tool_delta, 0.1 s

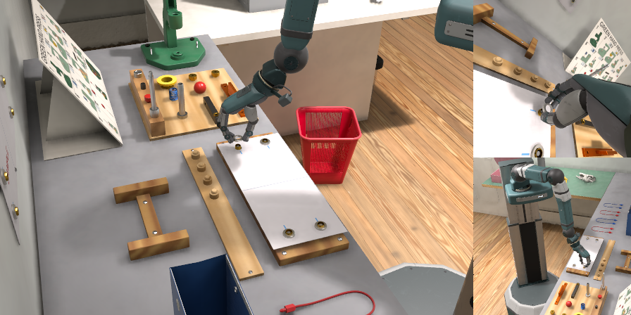R 2 768 1139, 0 100 0, -100 0 8, 18, tips 15 30 125, 24 64 125, 6 64 125. Base. Camera 811, 0 59 81, 100 0 0

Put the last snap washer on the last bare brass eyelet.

R500499512500500500485t500504499i500498499m500498499 B500500500
